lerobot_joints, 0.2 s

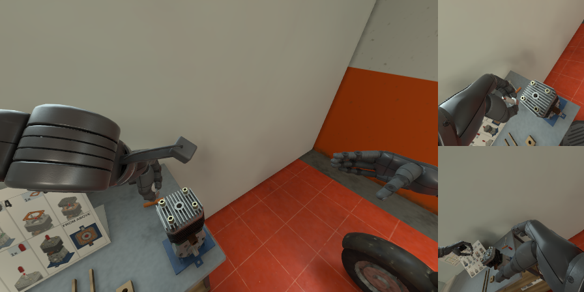R joints 25 127 -62 118 33 60 137, 279 -353 371, 1 98 -17, 100 -2 -6, 96, tips 15 -12 123, 21 106 124, 4 106 125, -13 107 122, -28 104 102. L joints 125 37 -94 137 85 -89 101, 323 93 344, 0 1 -100, -100 -3 0, 15, tips 15 -32 124, 24 -61 125, 6 -62 125, -10 -42 56, -22 -41 51. Torso joints 383. Base. Camera 76 -15 639, 79 -12 -61, -15 -99 0
{"right_j1.pos": 25.4, "right_j2.pos": 127.2, "right_j3.pos": -61.9, "right_j4.pos": 117.8, "right_j5.pos": 33.5, "right_j6.pos": 60.2, "right_j7.pos": 136.7, "right_grip.pos": 100, "right_thumb_x.pos": 15.0, "right_thumb_y.pos": -12.1, "right_thumb_z.pos": 123.1, "right_index_x.pos": 21.1, "right_index_y.pos": 105.7, "right_index_z.pos": 124.2, "right_middle_x.pos": 4.0, "right_middle_y.pos": 106.3, "right_middle_z.pos": 125.3, "right_ring_x.pos": -12.5, "right_ring_y.pos": 106.9, "right_ring_z.pos": 121.6, "right_little_x.pos": -28.1, "right_little_y.pos": 104.4, "right_little_z.pos": 102.2, "left_j1.pos": 124.9, "left_j2.pos": 37.5, "left_j3.pos": -93.8, "left_j4.pos": 137.0, "left_j5.pos": 85.1, "left_j6.pos": -89.0, "left_j7.pos": 100.9, "left_grip.pos": 15, "left_thumb_x.pos": 15.4, "left_thumb_y.pos": -32.3, "left_thumb_z.pos": 123.6, "left_index_x.pos": 24.4, "left_index_y.pos": -61.4, "left_index_z.pos": 124.9, "left_middle_x.pos": 5.9, "left_middle_y.pos": -62.3, "left_middle_z.pos": 124.9, "left_ring_x.pos": -10.4, "left_ring_y.pos": -42.4, "left_ring_z.pos": 56.1, "left_little_x.pos": -21.9, "left_little_y.pos": -41.1, "left_little_z.pos": 51.1, "t1.pos": 383.1, "forward.pos": 0.0, "left.pos": 0.0, "turn_left.pos": 0.0}

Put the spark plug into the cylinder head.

{"right_j1.pos": 25.4, "right_j2.pos": 127.3, "right_j3.pos": -61.8, "right_j4.pos": 117.8, "right_j5.pos": 33.5, "right_j6.pos": 60.2, "right_j7.pos": 136.8, "right_grip.pos": 100, "right_thumb_x.pos": 14.9, "right_thumb_y.pos": -12.0, "right_thumb_z.pos": 123.1, "right_index_x.pos": 21.1, "right_index_y.pos": 105.6, "right_index_z.pos": 124.2, "right_middle_x.pos": 3.9, "right_middle_y.pos": 106.3, "right_middle_z.pos": 125.3, "right_ring_x.pos": -12.6, "right_ring_y.pos": 106.7, "right_ring_z.pos": 121.6, "right_little_x.pos": -28.2, "right_little_y.pos": 104.3, "right_little_z.pos": 102.2, "left_j1.pos": 125.8, "left_j2.pos": 26.9, "left_j3.pos": -97.4, "left_j4.pos": 131.4, "left_j5.pos": 88.3, "left_j6.pos": -95.8, "left_j7.pos": 120.1, "left_grip.pos": 1, "left_thumb_x.pos": 15.4, "left_thumb_y.pos": -46.3, "left_thumb_z.pos": 119.6, "left_index_x.pos": 22.7, "left_index_y.pos": -54.5, "left_index_z.pos": 122.7, "left_middle_x.pos": 5.9, "left_middle_y.pos": -53.3, "left_middle_z.pos": 121.9, "left_ring_x.pos": -10.6, "left_ring_y.pos": -42.7, "left_ring_z.pos": 55.9, "left_little_x.pos": -21.9, "left_little_y.pos": -42.1, "left_little_z.pos": 51.1, "t1.pos": 382.7, "forward.pos": 0.0, "left.pos": 0.0, "turn_left.pos": 0.0}
